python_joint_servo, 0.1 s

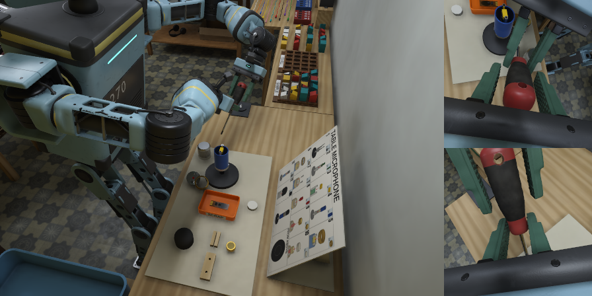R joints 100 8 -107 108 -141 44 -117, 400 159 234, 36 64 -68, 88 -48 2, 26. L joints 94 54 -90 100 -56 73 -71, 414 185 264, -28 -58 -77, -94 34 8, 48. Torso joints 501. Base. Camera 582 -687 889, -18 68 -71, 97 24 -2
right.servo_j([1.738, 0.137, -1.870, 1.878, -2.468, 0.763, -2.036])
right.gripper.move(0.026)
left.servo_j([1.649, 0.942, -1.578, 1.737, -0.983, 1.273, -1.231])
left.gripper.move(0.048)
torso.move(0.501)
base.move(0.000, 0.000, 0.000)

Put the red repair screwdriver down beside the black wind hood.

right.gripper.move(0.000)
left.servo_j([1.648, 0.944, -1.578, 1.738, -0.983, 1.273, -1.232])
left.gripper.move(0.062)
